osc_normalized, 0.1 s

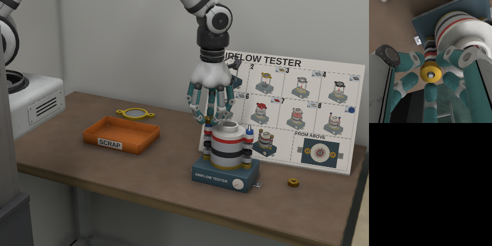R 390 -379 166, 0 0 -100, -98 -22 0, 35, tips 0 -25 146, 24 -8 147, 15 20 147, -15 21 146, -24 -7 146. Camera -783 -767 690, 85 33 -40, 37 -93 2

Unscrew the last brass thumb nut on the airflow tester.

[0.000, 0.000, -0.003, 0.001, 0.002, -0.317, 0.60, 0.000, 0.017, 0.001, -0.018, 0.007, 0.000, -0.011, -0.016, 0.003, 0.006, -0.012, 0.000, 0.013, 0.000, 0.000]
